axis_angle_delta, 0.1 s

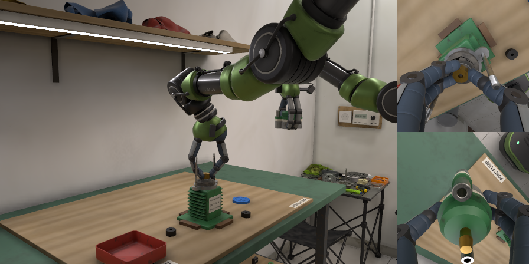R 592 -373 249, 0 0 -100, -75 66 0, 49, tips 0 -32 145, 12 34 146, -12 33 146. L 638 1 142, 5 5 -100, -66 -75 -7, 10, tips 0 14 144, 12 -12 146, -12 -15 146. Base. Camera 60 715 366, 64 -76 -12, -76 -65 0

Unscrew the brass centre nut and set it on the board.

right position: 0.0 0.0 0.1; gripper: 3.4; thumb: 0.0 2.3 -0.6; index: 0.0 -2.1 -0.5; middle: 0.0 -2.0 -0.5
left position: -0.1 0.2 0.1; rotation: 0.01 0.01 -1.00 6.5; gripper: 0.0; thumb: 0.0 -0.2 -0.1; index: 0.0 0.2 -0.1; middle: 0.0 0.2 -0.1
base: 0.0 0.0 0.0
